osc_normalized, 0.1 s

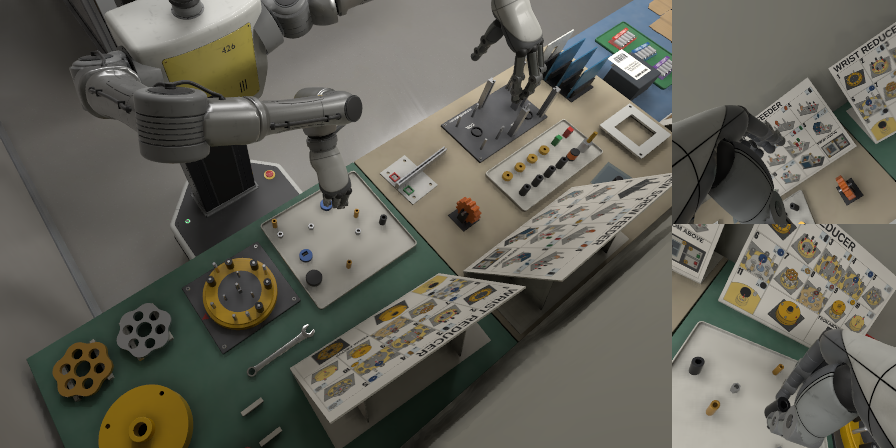R 507 77 119, 0 1 -100, 95 -31 0, 4, tips 16 36 134, 17 64 136, 7 48 70, -11 45 61. L 591 381 405, 0 0 -100, -100 0 0, 104, tips 9 10 133, 25 -112 135, 7 -113 135, -11 -113 131. Base. Camera 915 -279 1025, -35 31 -88, 60 80 4

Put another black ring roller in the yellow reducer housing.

[0.010, -0.142, 0.000, 0.001, -0.004, -0.005, 1.00, 0.000, 0.000, 0.000, 0.000, 0.000, 0.000, 0.000, 0.007, -0.002, -0.003, 0.007, -0.004, 0.000, 0.000, 0.000, 0.000, 0.000, 0.000, -1.00, 0.000, 0.000, 0.000, 0.000, 0.000, 0.000, 0.000, 0.000, 0.000, 0.000, 0.000, 0.000, 0.000, 0.000, 0.000]
